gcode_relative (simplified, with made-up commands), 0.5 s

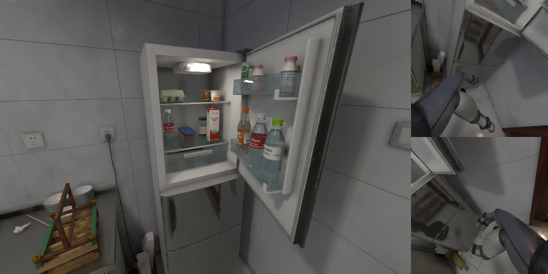R 426 -154 136, 37 77 -52, 82 -54 -21, 40, tips 15 20 124, 24 75 125, 6 74 125, -10 40 66, -22 39 59. L 425 154 136, 38 -77 -52, -81 -54 21, 96, tips 15 12 123, 24 -105 125, 6 -106 125, -10 -40 71, -21 -39 62. Base. Head 13 17. Camera 141 22 755, 93 22 -29, 23 -97 0

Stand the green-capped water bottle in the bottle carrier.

T1 G91 G1 X0.0 Y0.0 Z0.0 A0.0 B0.0 C0.0 S40.2
T2 G91 G1 X18.4 Y-11.6 Z35.7 A-1.8 B-1.9 C-1.1 S71.0
T2 M100 (thumb) 0.0 -19.2 1.4
T2 M100 (index) -0.2 13.8 1.0
T2 M100 (middle) -0.1 16.6 -0.2
T2 M100 (ring) -0.3 -1.3 -4.0
T2 M100 (little) -0.2 -0.1 -1.2
